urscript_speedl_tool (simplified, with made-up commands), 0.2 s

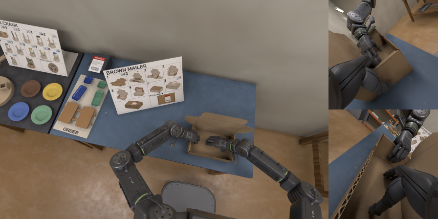R 302 1085 188, -2 100 2, -90 -3 43, 81, tips 13 -8 103, 18 89 104, 4 90 105, -11 90 102, -24 88 86. L 163 1069 217, 12 99 -2, -98 12 16, 25, tips 13 -23 103, 17 -61 105, 3 -62 104, -10 -65 102, -24 -61 92. Base. Camera 1098, 1 93 36, 100 -1 0

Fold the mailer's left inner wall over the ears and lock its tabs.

right: speedl(in_tool([0.000, 0.000, 0.000, 0.00, 0.00, 0.00]), a=5)
right: rq_move(0)
right: set_thumb([0.000, 0.000, 0.000])
right: set_index([0.000, 0.000, 0.000])
right: set_middle([0.000, 0.000, 0.000])
right: set_ring([0.000, 0.000, 0.000])
right: set_little([0.000, 0.000, 0.000])
left: speedl(in_tool([-0.002, 0.011, 0.001, -0.12, -0.02, 0.00]), a=5)
left: rq_move(228)
left: set_thumb([0.001, -0.017, -0.002])
left: set_index([0.000, 0.015, -0.001])
left: set_middle([0.000, 0.011, 0.003])
left: set_ring([0.000, 0.005, 0.000])
left: set_little([0.000, 0.008, 0.000])
set_base([0.000, 0.000, 0.00])
